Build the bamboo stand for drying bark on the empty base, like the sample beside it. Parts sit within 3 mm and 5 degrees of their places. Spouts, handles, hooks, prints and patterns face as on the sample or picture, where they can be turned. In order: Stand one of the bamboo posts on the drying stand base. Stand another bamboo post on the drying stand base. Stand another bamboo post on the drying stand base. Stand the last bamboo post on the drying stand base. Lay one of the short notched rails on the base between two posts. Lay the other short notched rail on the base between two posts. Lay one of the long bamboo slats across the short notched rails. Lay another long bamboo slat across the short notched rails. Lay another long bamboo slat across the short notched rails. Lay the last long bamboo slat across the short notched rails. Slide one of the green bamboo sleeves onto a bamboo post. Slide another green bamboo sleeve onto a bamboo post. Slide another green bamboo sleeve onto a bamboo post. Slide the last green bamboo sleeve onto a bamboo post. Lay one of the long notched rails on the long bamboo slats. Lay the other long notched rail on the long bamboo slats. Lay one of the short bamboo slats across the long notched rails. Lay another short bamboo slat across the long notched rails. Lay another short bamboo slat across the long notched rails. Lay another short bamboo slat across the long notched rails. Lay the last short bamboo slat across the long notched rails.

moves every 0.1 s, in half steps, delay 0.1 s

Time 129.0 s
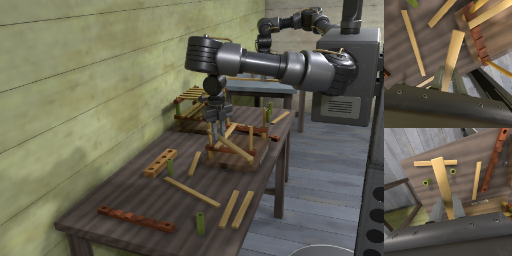C522 R592622722500600500455500411021e648541703 L520631557505600502593495537021e504542500

L571472573502528496500e517474586
L569472578502528496500
L568472579500528497500
L565474582500528497500
L562474584502528496500
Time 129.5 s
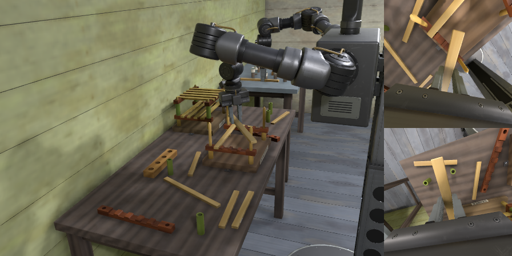C522 R592622722500600500455500411021e648541703 L539624578508600500599492511021e510536524

L558476586502526496500
L556478587500528497500
L553482590500528497500
L553486593500528497500e563486589
L549496594500526497500e569490586
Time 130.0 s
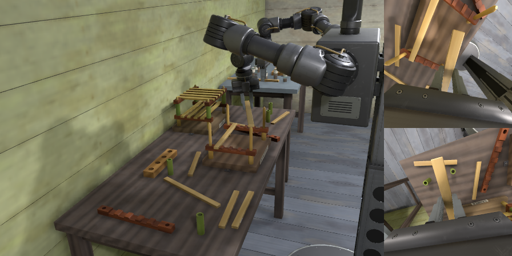C522 R592622722500600500455500411021e648541703 L554619602511599498598489485021e524533548

L548508592500526497500
L540530578500526497500
L532552563500526497500
L517576539501518499500
L506594516501512499500
